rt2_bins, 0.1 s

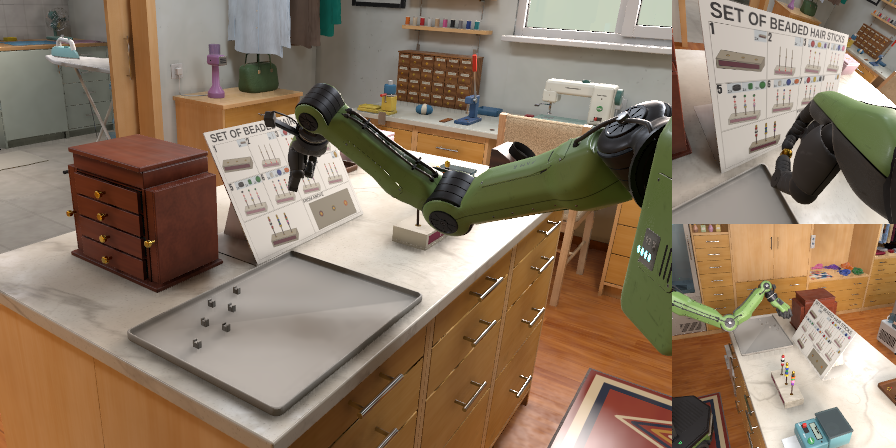R 552 -570 178, 17 -3 -99, 4 -100 4, 2, tips 18 34 106, 18 57 108, 7 45 64, -10 42 57. Base. Camera 480 578 551, -1 -93 -36, -100 0 4

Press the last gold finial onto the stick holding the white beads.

0 128 128 128 128 128 128 254 128 128 128 128 128 128 128 128 128 128 128 128 128 128 124
